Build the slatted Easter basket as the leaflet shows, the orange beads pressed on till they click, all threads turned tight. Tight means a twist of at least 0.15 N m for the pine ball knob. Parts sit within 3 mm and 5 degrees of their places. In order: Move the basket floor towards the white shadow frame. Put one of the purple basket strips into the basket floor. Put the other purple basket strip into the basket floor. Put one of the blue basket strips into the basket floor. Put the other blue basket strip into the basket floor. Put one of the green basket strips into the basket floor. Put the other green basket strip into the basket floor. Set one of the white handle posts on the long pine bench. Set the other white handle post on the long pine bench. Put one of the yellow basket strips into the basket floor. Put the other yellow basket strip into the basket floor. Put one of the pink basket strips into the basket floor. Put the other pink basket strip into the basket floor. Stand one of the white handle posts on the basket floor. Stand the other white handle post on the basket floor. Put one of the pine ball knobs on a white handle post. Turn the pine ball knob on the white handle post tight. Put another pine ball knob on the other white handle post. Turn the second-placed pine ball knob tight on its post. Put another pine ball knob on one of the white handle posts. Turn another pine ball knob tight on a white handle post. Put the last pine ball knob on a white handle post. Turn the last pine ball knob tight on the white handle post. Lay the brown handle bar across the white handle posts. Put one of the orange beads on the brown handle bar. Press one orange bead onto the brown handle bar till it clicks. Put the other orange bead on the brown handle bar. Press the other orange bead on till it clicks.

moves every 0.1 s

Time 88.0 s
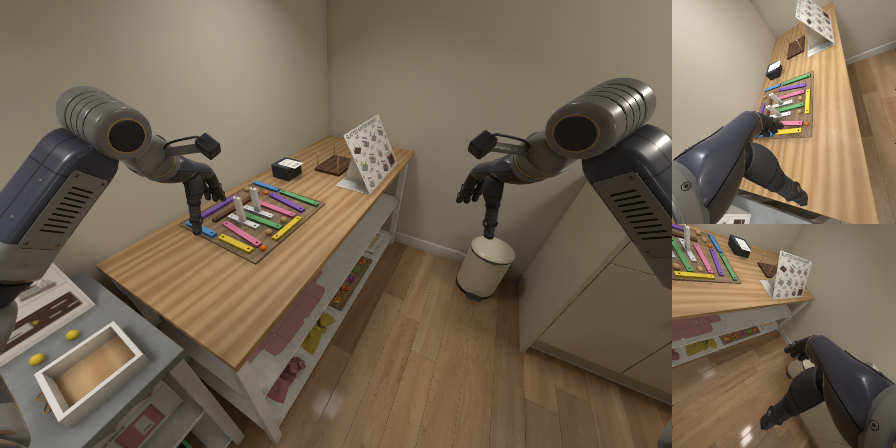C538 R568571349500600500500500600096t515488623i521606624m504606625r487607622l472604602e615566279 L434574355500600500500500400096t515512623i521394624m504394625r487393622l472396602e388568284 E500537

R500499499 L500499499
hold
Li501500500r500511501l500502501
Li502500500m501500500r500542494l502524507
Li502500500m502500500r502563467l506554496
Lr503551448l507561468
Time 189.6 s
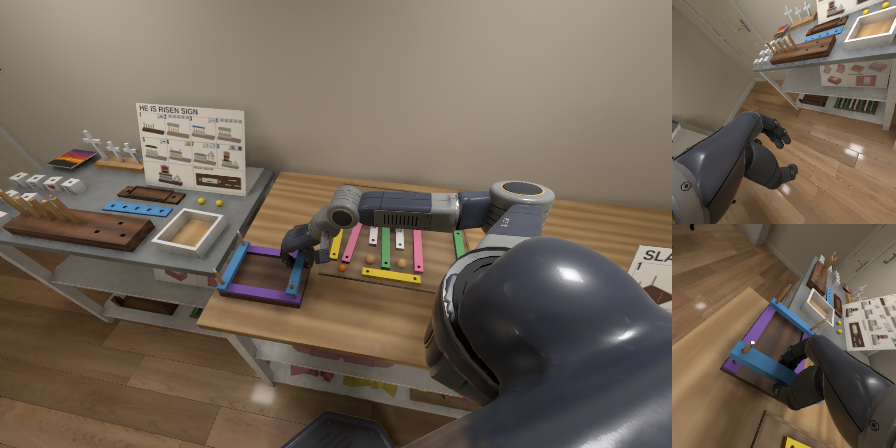C547 R477637343501600500402501518018t515530624i524563625m506564624r491541558l479541552e578575328 L365600243500600500570500428032t515477624i523430625m507430625r490460566l478461559e400605173 E466546

Rt500495500i500504500m500504500
Rt500495500i500505500m500503500l500500501
Rm500502500r500500502l500499504
Rm500502501r499501504l500499503
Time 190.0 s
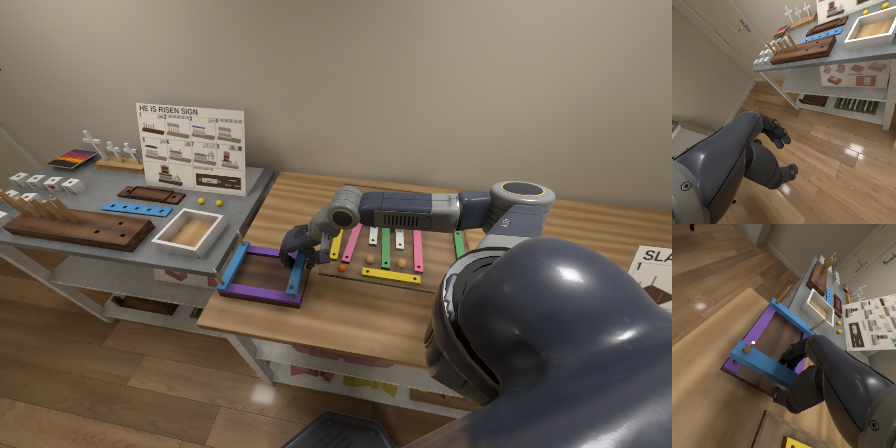C546 R477637343501600500402501518028t515525624i524568625m506568624r491541559l479540554e578575328 L365600243500600500570500428032t515477624i523430625m507430625r490460566l478461559e400605173 E466546

R500499500r499500504
R500496501r500500504l501499503
R501494503502500500500r500500503
R502494505508500499500r500500502
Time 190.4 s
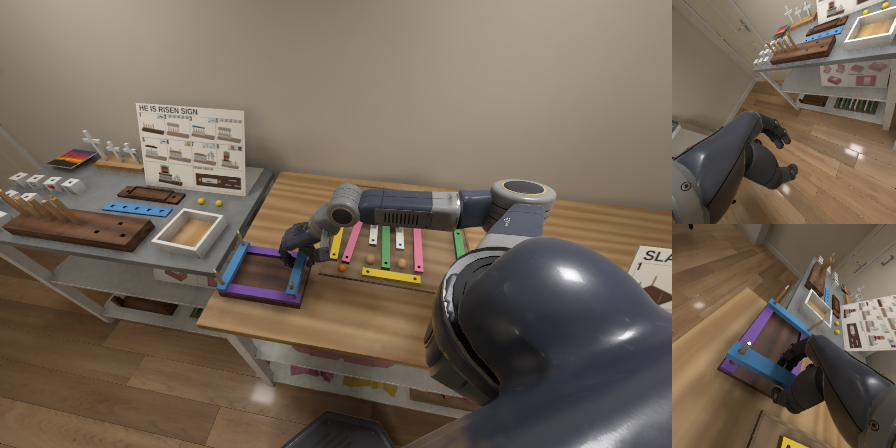C547 R477635344501600503402501519029t515525624i524569625m506569625r490541564l479539558e578575328 L365600243500600500570500428032t515477624i523430625m507430625r490460566l478461559e400605173 E466546

R502494506514500497500r500500502l500500502
R502496506519499496500
R501498506522499496500
R501499504520500497500r500499501
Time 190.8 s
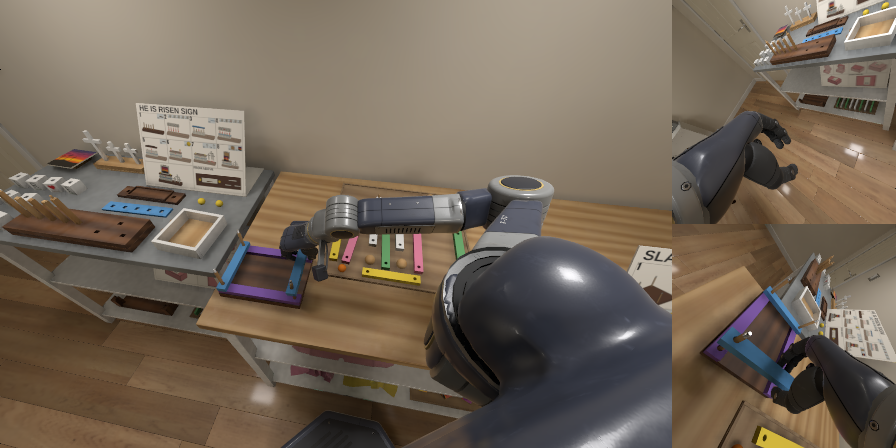C546 R477634348506596528402501518029t515525624i524569625m506569625r490541565l479539559e578573329 L365600243500600500570500428032t515477624i523430625m507430625r490460566l478461559e400605173 E466546

R501499503514500498500
R501499502507500499500
hold
hold
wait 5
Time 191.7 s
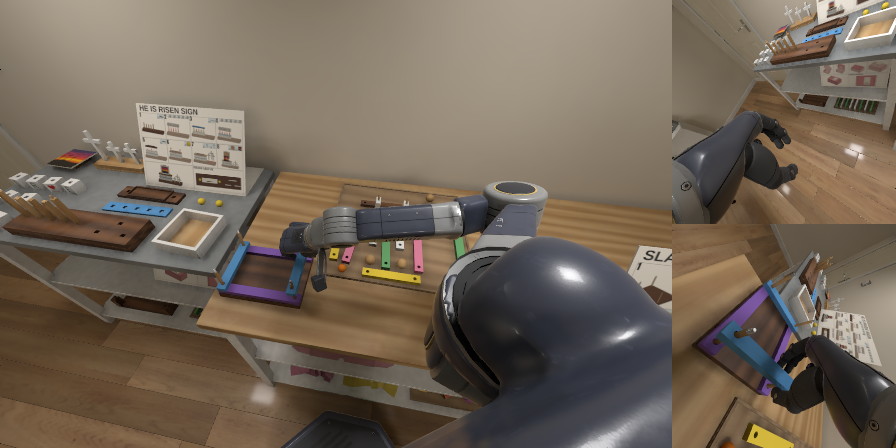C546 R477633349508592540402500518029t515525624i524569625m506569625r490540566l479539559e577576329 L365600243500600500570500428032t515477624i523430625m507430625r490460566l478461559e400605173 E466546

R502500500
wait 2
Ri500499500m500499500
Rt500503501i500495500m500495500
hold
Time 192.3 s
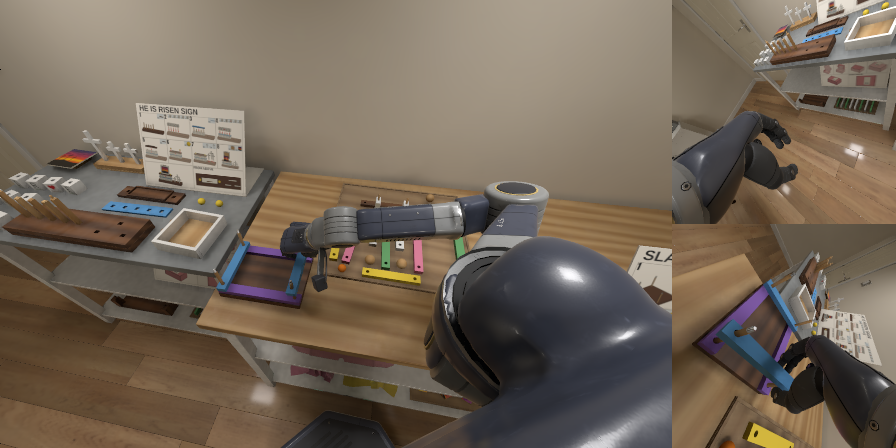C546 R478633349508592540402500518027t515525624i524567625m506567625r490540566l479539559e577576329 L365600243500600500570500428032t515477624i523430625m507430625r490460566l478461559e400605173 E466546

Rt500504500i500495500m500495500
R501499499t500506500i500499500m500500499
hold
Rt501508498i499495499m500494498r500500499
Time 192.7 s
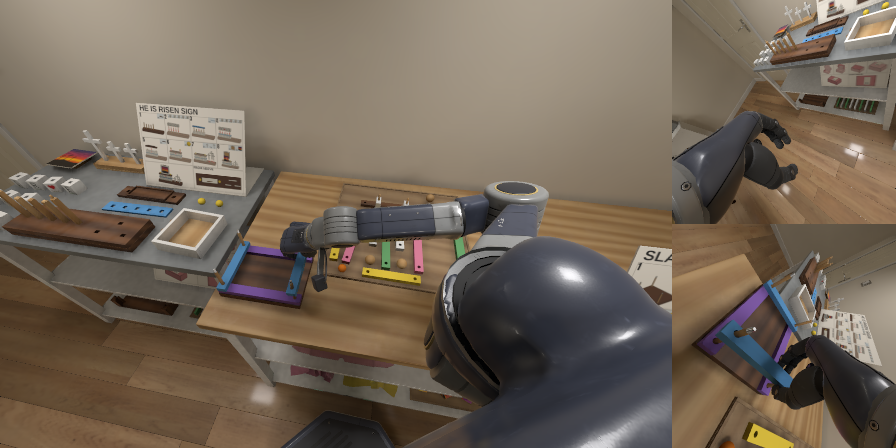C547 R478633349508592540402501518022t515529625i524565626m507567625r490540566l479539559e577576328 L365600243500600500570500428032t515477624i523430625m507430625r490460566l478461559e400605173 E466546

Rt502521492i498487496m499486495r500500497l500501498
Rt504532485i497480493m499480492l501500497
R501500499t504535483i497480492m499480491r500500497l501500497
R501501499i497480492r500500497l501500497
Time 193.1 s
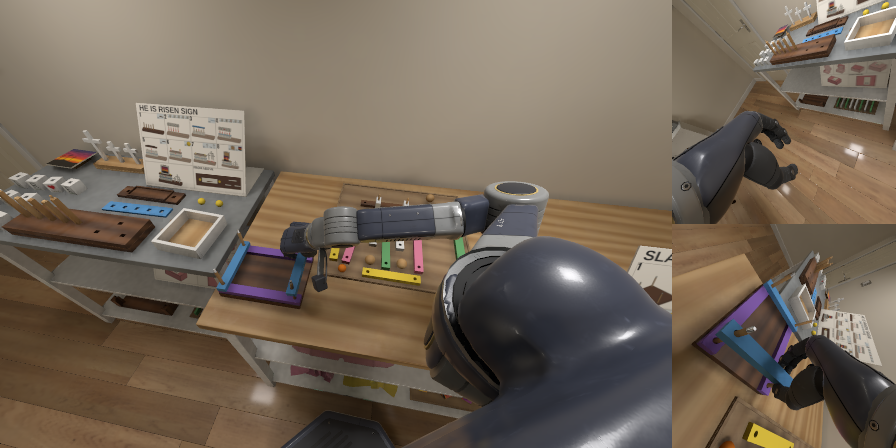C547 R478634349508591540402500518018t515531624i524563625m507564625r490540563l479539556e577576328 L365600243500600500570500428032t515477624i523430625m507430625r490460566l478461559e400605173 E466546

R501503499r500500497
R500505499r500500497l500500498
R500507498500500500500r500500497l500500498
R501509499e498503500
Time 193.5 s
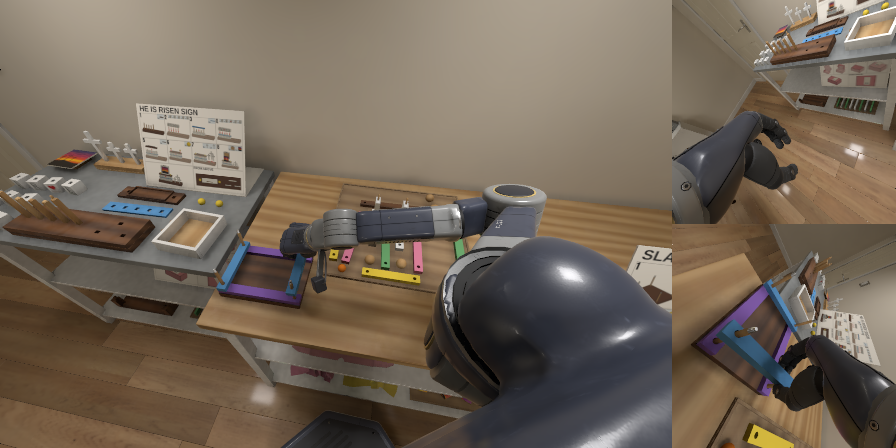C546 R477635349508591540402500518018t515530624i524562625m508563625r491540559l479539553e577577329 L365600243500600500570500428032t515477624i523430625m507430625r490460566l478461559e400605174 E466546

R501510499t505536484i497482493m498482492r500501498l500501498e497501501
R500504500e499502500
Re499501500
Rr499501499l500501499
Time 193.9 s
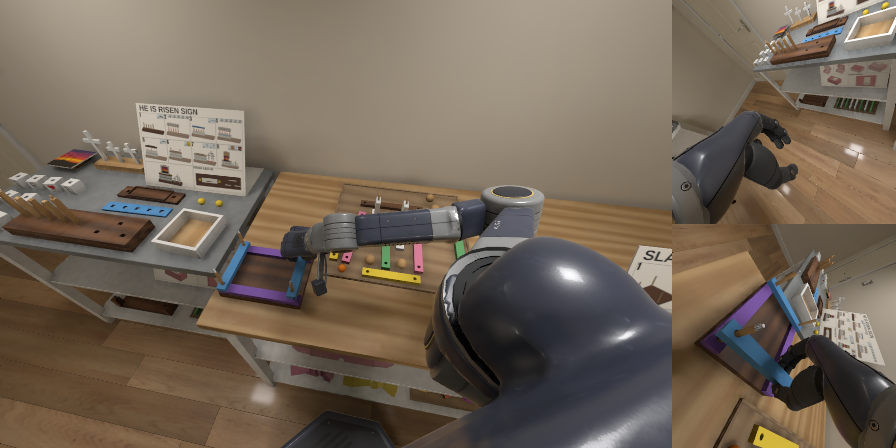C546 R477637349508591540402500518018t516530624i524562625m508563625r491540558l479540552e577578328 L365600243500600500570500428032t515477624i523430625m507430625r490460566l478461559e400605173 E466546

hold
hold
R501502499r500501499l500501499
R501504499499500501500
R501505500498500502500
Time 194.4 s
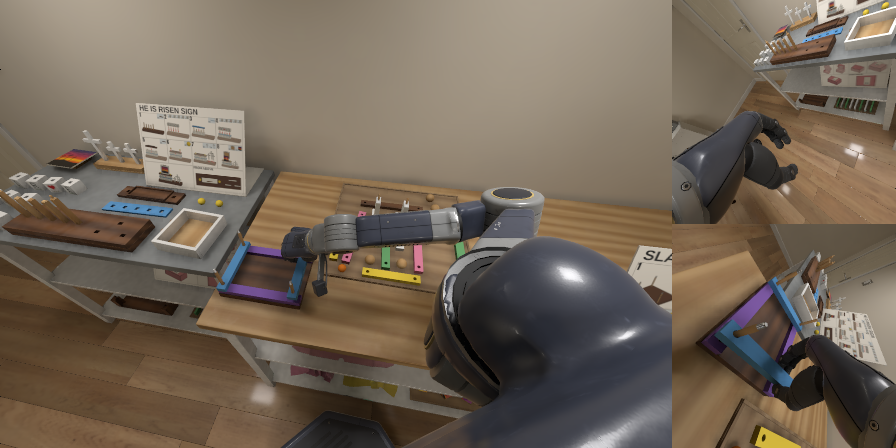C546 R477638349507592539402499518018t516530624i524562625m508563625r490542556l478542551e577578328 L365600243500600500570500428032t515477624i523430625m507430625r490460566l478461559e400605173 E466546

R501506500498499502500r500502499
R501508499499499503500
R501508499499500503500
R501507500498500502500
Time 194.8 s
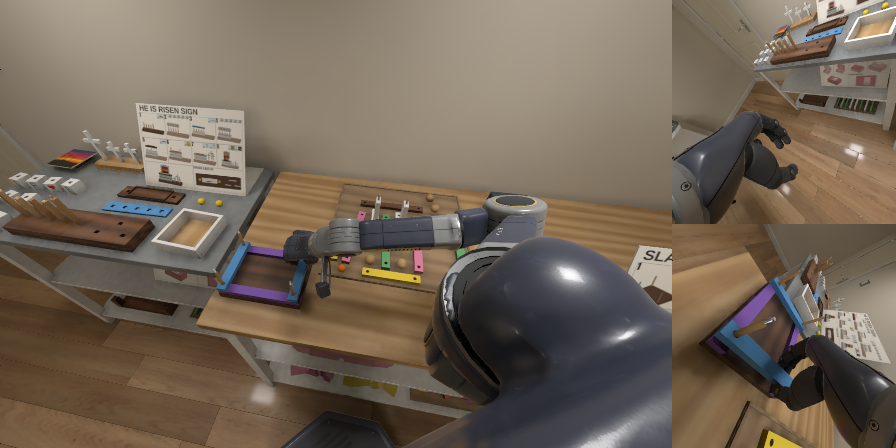C546 R477641349503593537402496518018t515530624i524562625m508563625r490543556l478542550e579581326 L365600243500600500570500428032t515477624i523430625m507430625r490460566l478461559e400605173 E466546

R501506500
R501506500
R501506500
R501505500
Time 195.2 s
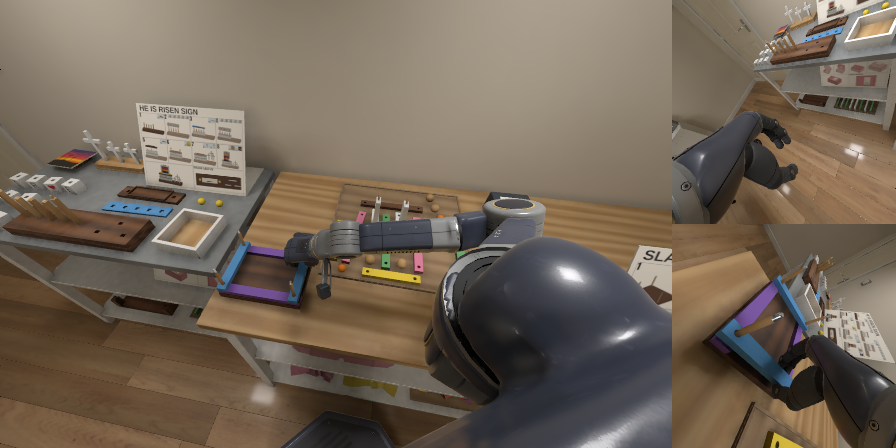C546 R477644349503593536402496517018t516530624i524562625m508563625r490543556l478542550e579582325 L365600243500600500570500428032t515477624i523430625m507430625r490460566l478461559e400605173 E466546

R501503500
hold
R501502500
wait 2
Rt502520494i498491498m498491497
Rt500501500i500499500m500499500
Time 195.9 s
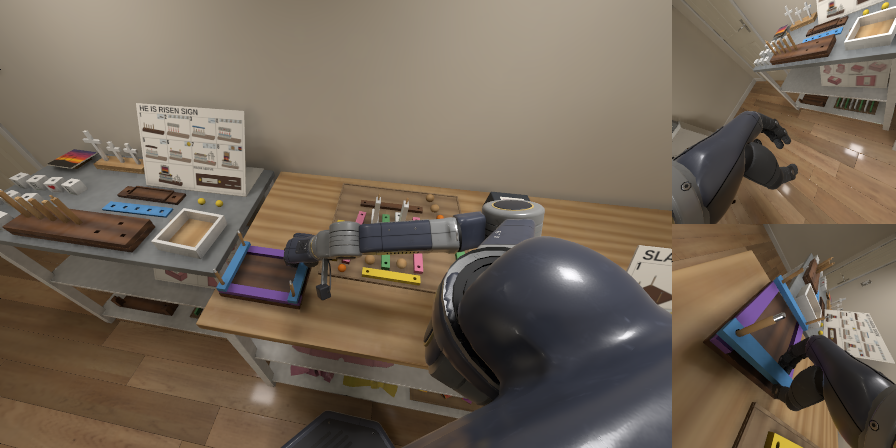C546 R477644349503593537402496517018t516529624i524562625m508563625r490543555l478542550e579583325 L365600243500600500570500428032t515477624i523430625m507430625r490460566l478461559e400605173 E466546

Rt500499500i500501500m500501500
Rt500498500i500503500m501503500
Rt500498499i500504499m501504499
Rt500496500i500505500m500505500r500499502l500499502
